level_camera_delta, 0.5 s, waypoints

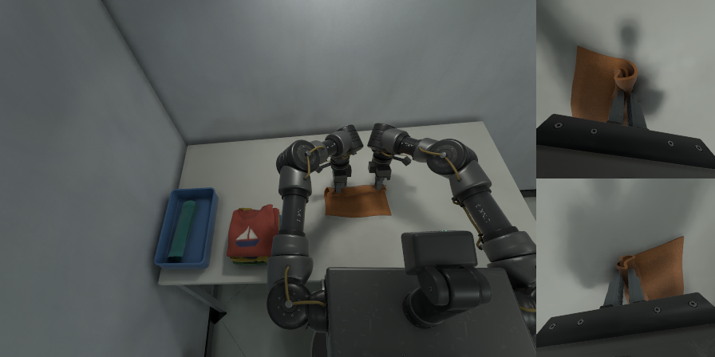R 297 1053 629, -2 96 -28, -4 -28 -96, 10. L 138 1046 623, -2 98 -22, 3 22 98, 8. Base. Camera 1074, -12 83 55, 99 14 0

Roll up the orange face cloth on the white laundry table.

R502482500507501498495 L500488510499500499497 B500500500
